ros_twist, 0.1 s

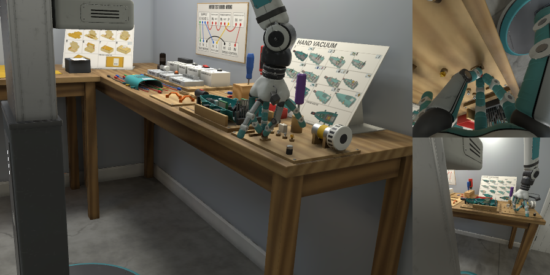R 465 -306 890, 0 15 -99, -11 98 15, 3, tips 0 -10 149, 111 -36 130, 6 7 146, -7 5 148, -111 -36 130. Base. Camera -221 -1229 1179, 46 84 -27, 88 -47 4

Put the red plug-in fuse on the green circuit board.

twist: {linear: {x: -0.001, y: -0.003, z: 0.007}, angular: {x: -0.21, y: 0.03, z: 0.13}}
gripper: {position: 0.000}
thumb: {thumb_x: 0.000, thumb_y: 0.000, thumb_z: 0.000}
index: {index_x: 0.000, index_y: 0.000, index_z: 0.000}
middle: {middle_x: 0.000, middle_y: 0.000, middle_z: 0.000}
ring: {ring_x: 0.000, ring_y: 0.000, ring_z: 0.000}
little: {little_x: 0.000, little_y: 0.000, little_z: 0.000}
cmd_vel: {linear: {x: 0.000, y: 0.000}, angular: {z: 0.00}}
